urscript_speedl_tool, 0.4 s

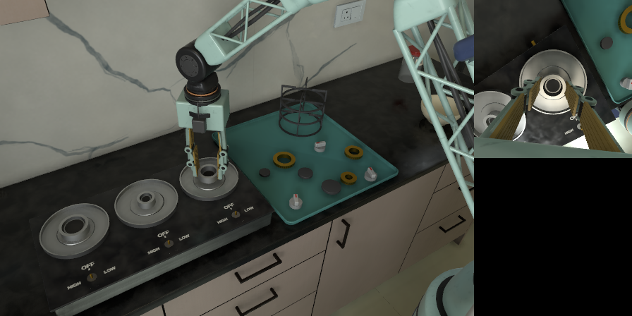R -87 762 850, 0 100 0, 98 0 -18, 58. Camera 1737, 0 65 76, 100 1 0

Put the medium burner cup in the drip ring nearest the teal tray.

speedl(in_tool([0.000, 0.000, 0.019, 0.00, 0.00, 0.00]), a=5)
rq_move(181)
